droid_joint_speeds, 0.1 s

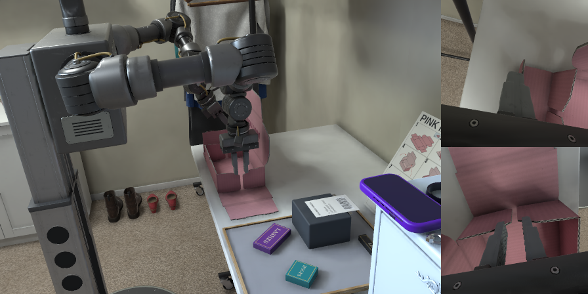R joints 95 9 -116 106 -65 -2 96, 450 -81 895, 0 0 -100, -100 1 0, 21. L joints 94 43 -121 129 -52 -47 -16, 493 250 916, 54 -9 -83, -5 -100 7, 0. Torso joints 774. Base. Camera 188 -1186 1491, 17 90 -41, 97 -22 -8

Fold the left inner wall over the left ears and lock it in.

[0.00, 0.00, 0.00, 0.00, 0.00, -0.01, 0.00, 0.78, -0.86, 0.69, 0.26, -0.49, 1.65, 0.52, -2.19, 0.89, 0.002, 0.000, 0.000, 0.00]
